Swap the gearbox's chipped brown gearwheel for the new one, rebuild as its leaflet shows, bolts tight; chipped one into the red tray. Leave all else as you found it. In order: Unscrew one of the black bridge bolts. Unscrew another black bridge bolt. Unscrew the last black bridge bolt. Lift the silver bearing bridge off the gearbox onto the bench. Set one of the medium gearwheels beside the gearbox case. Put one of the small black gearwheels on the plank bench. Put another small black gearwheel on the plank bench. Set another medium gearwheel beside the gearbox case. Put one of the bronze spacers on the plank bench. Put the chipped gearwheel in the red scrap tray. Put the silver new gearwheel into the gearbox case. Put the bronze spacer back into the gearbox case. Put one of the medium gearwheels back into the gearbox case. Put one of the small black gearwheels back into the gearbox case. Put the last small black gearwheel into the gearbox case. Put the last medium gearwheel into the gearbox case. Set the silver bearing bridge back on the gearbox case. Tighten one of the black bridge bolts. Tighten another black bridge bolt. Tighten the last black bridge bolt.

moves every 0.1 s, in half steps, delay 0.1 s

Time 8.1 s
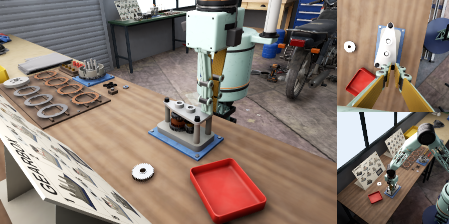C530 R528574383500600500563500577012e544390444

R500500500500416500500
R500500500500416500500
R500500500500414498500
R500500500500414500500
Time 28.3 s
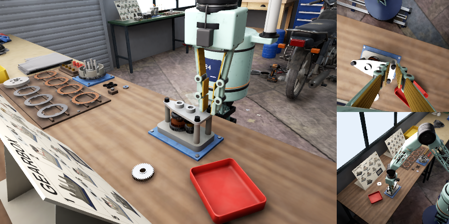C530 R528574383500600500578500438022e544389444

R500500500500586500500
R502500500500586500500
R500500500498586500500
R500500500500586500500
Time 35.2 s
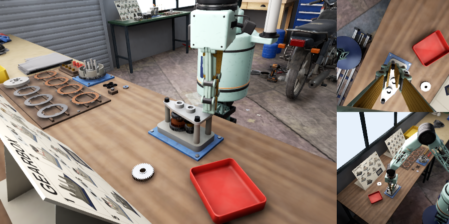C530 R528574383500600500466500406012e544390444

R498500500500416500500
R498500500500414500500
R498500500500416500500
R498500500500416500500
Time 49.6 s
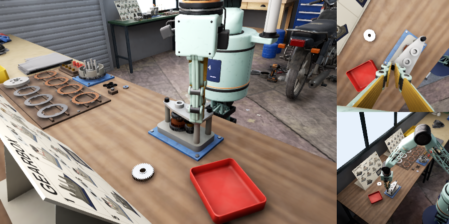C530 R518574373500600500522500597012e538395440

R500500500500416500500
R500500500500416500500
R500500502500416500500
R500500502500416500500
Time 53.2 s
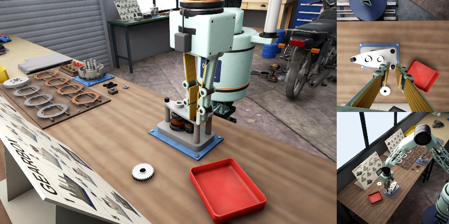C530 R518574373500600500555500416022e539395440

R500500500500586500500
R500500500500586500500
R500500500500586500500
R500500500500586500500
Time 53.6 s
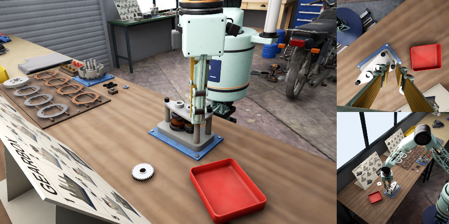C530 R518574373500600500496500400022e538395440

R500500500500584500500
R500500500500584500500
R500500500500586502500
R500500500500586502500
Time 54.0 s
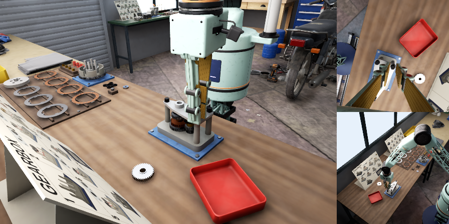C530 R518574373500600500439500421022e538395440

R500500500500586500500
R500500500500584500500
R500500500500586500500
R500500500500586500500
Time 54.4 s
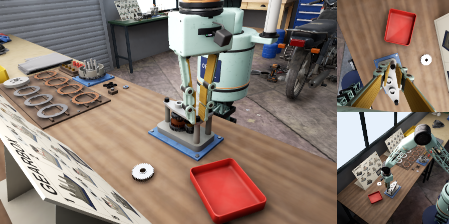C530 R518574373500600500404500471022e539394440

R500500500500586500500
R500500500500586500500
R500500500500586500500
R500500500500584500500
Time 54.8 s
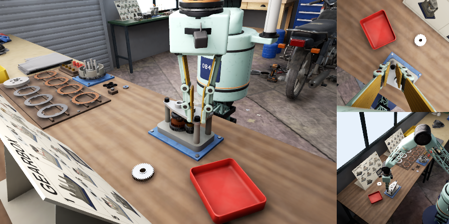C530 R518574373500600500405500533022e539395440

R500500500500584500500
R500500500500586500500
R500500500500586500500
R500500500500584500500
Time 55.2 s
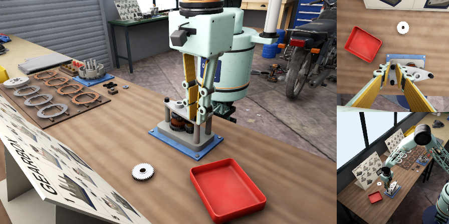C530 R518574373500600500442500581022e538395440

R500500500500584500500
R500500500500586500500
R500500500500586500500
R500500500500586500500
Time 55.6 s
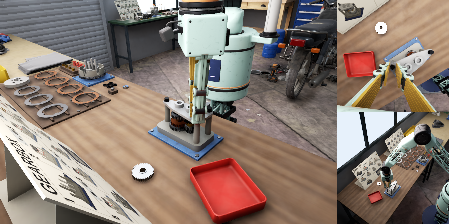C530 R518574373500600500500500600022e538395440

R500500500500586500500
R500500500500586502500
R500500500500586502500
R500500500500584500500
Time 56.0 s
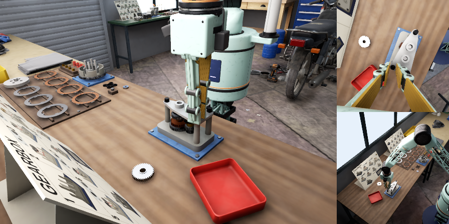C530 R518574373500600500558500581022e538395440

R500500500500560500500
R500500500500528500500
hold
R500500500500498500478
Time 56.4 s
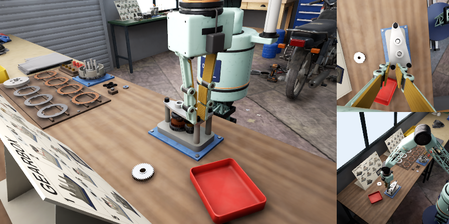C530 R518574373500600500587500550022e539395440

hold
hold
hold
hold
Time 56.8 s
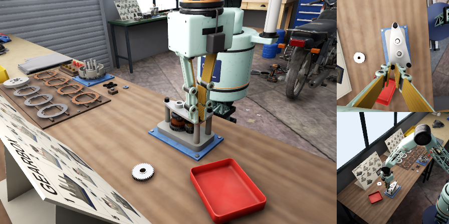C530 R518574373500600501586500550012e539395440

hold
R500500500498466500500
R500500500498432500500
R500500500500416500500
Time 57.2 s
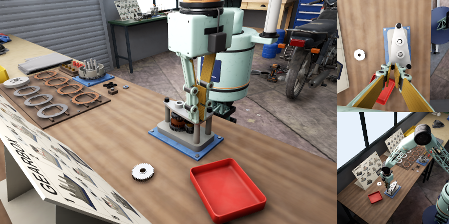C530 R518574373500600500577500563012e539394440

R500500500502414500500
R500500500502414500500
R500500500500414500500
R500500500500414500500
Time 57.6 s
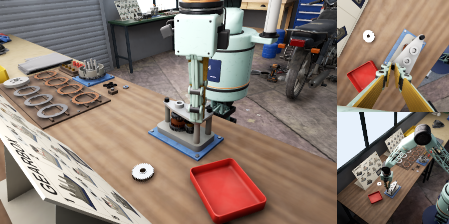C530 R518574373500600500526500596012e538394440

R500500500500414500500
R500500500500416500500
R500500500500416500500
R500500500500414500500
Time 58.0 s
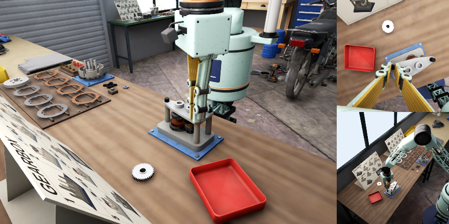C530 R518574373500600500466500594012e539394440

R500500500500414500500
R500500500500414500500
R500500500500416500500
R500500500500416500500
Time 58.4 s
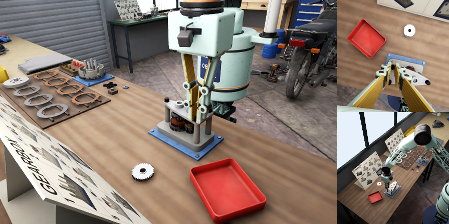C530 R518574373500600500417500556012e539394440

R498500500500414500500
R498500500500414500500
R498500500500414500500
R500500500500414500500
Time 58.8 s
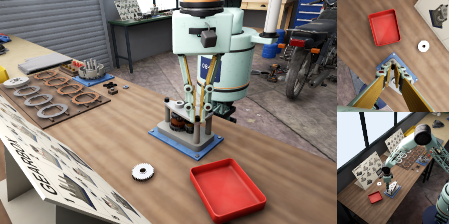C530 R518574373500600500400500498012e539394440

R500500500500414500500
R500500500500416500500
R498500500500416500500
R498500500500414500500
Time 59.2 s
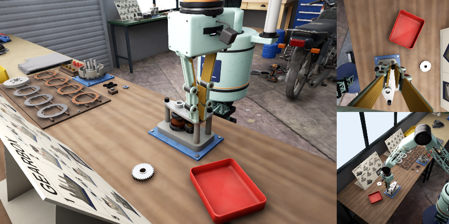C530 R518574373500600500420500440012e539394440

R498500500500414500500
R498500500500414500500
R498500500500414502500
R498500500500416502500
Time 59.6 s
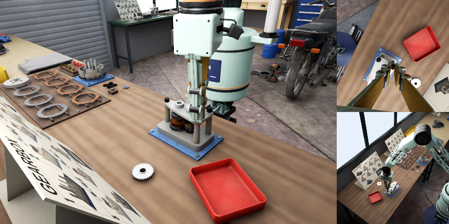C530 R518574373500600500470500405012e538394440

R498500500500414502500
R498500500500414500500
R498500500500414500500
R498500500500416500500
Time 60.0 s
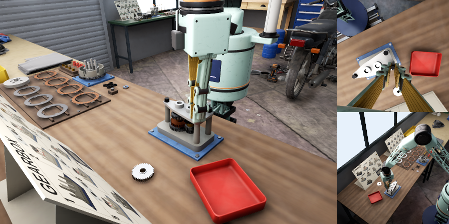C530 R518574373500600500531500405012e539394440

R498500500500416500500
R498500500500414500500
R498500500500424500510
R498500500500456502500
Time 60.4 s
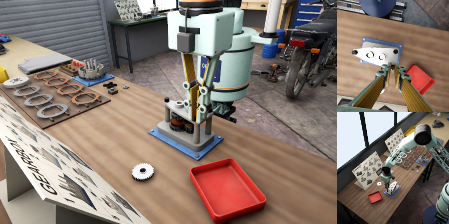C530 R518574373500600500580500440012e538394440

hold
hold
R500500500500510500500
R500500500500542500500
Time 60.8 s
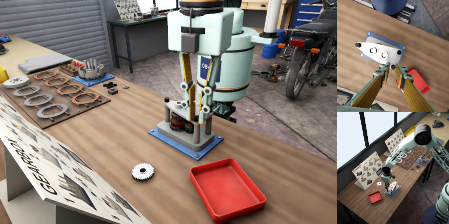C530 R518574373500600500586500450022e539394440

R500500500500572500500
R500500500500584500500
R500500500500586500500
R500500500500586500500
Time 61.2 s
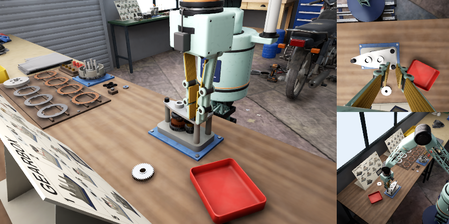C530 R518574373500600500552500415022e539394440

R500500500500586500500
R500500500500586500500
R500500500500586500500
R500500500500586500500
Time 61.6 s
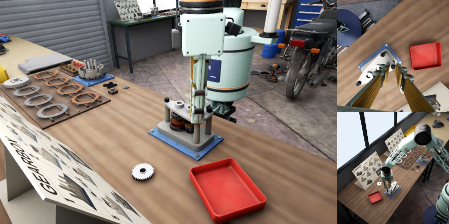C530 R518574373500600500493500400022e539394440

R500500500500584500500
R502500500500584500500
R502500500500586500500
R500500500500586500500
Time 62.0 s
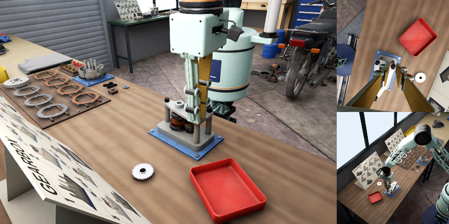C530 R518574373500600500436500423022e538394440

R500500500500584500500
R500500500500586500500
R500500500500586500500
R500500500500586500500
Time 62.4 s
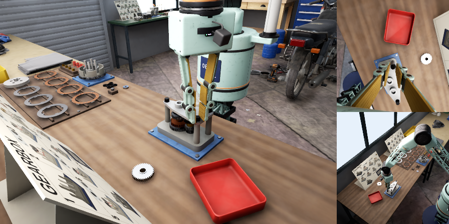C530 R518574373500600500403500475022e539394440

R500500500500584500500
R500500500500586500500
R500500500500586500500
R500500500500586500500
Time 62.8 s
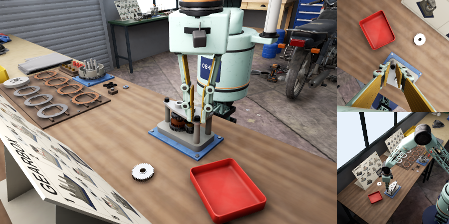C530 R518574373500600500406500535022e538394440

R500500500500586500500
R500500500500584500500
R500500500500584500500
R500500500500586500500
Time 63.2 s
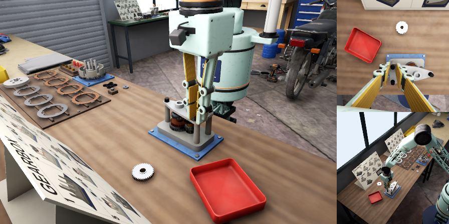C530 R518574373500600500444500583022e538394440

R500500500500586500500
R500500500500586500500
R500500500500586500500
R500500500500586500500
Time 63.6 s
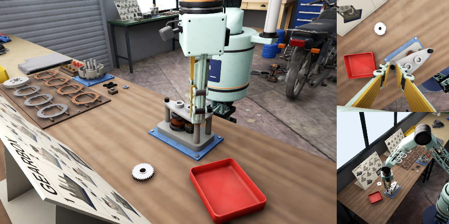C530 R518574373500600500503500600022e538394440

R500500500500584500500
R500500500500584500500
R500500500500586500500
R500500500500586500500
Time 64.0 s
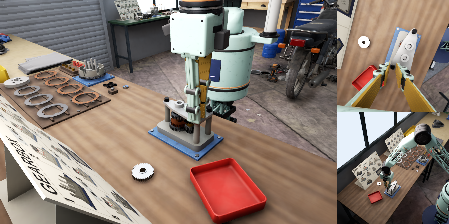C530 R518574373500600500560500580022e538394440

R500500500500570500500
R500500500500538500500
hold
hold
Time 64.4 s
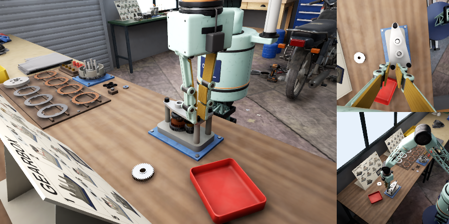C530 R518574373500600500587500549022e538394440

R500500500500498500478
hold
hold
hold
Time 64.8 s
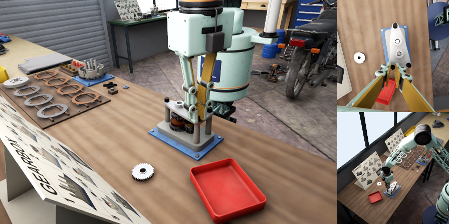C530 R518574373500600500587500550013e538394440

hold
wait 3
R500500500500466500500
R500500500500432500500
R500500500500414500500
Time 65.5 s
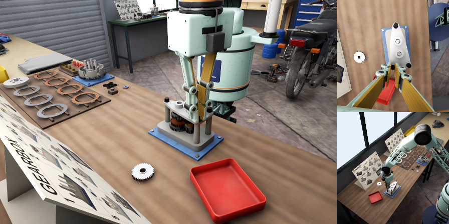C530 R518574373500600500582500557012e538394440

R500500500500414500500
R500500500500414500500
R500500500500414500500
R500500500500414500500
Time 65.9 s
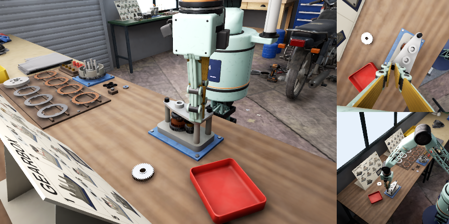C530 R518574373500600500534500594012e538394440

R500500500500414500500
R500500500500416500500
R500500500500416500500
R500500500500414500500
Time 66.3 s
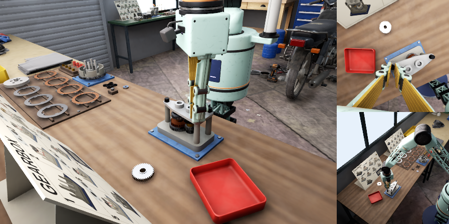C530 R518574373500600500473500596012e538394440

R500500502500414500500
R500500502500414500500
R500500502500414500500
R500500502500416500500
